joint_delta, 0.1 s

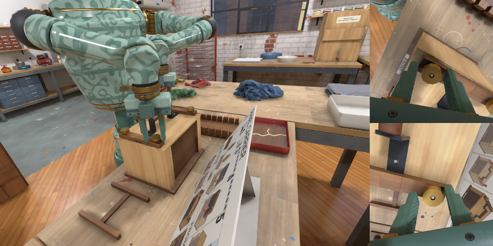R joints 88 7 -108 51 125 -87 106, 562 -80 203, 0 0 -100, 60 80 0, 38. L joints 83 27 -100 113 106 -96 -110, 357 76 204, 0 0 -100, 73 68 0, 38. Torso joints 515. Base. Camera 962 -253 457, -73 51 -46, 60 80 -7

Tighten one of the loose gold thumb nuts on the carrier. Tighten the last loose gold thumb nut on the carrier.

R479506551499464470223500 L525493473498502528785500
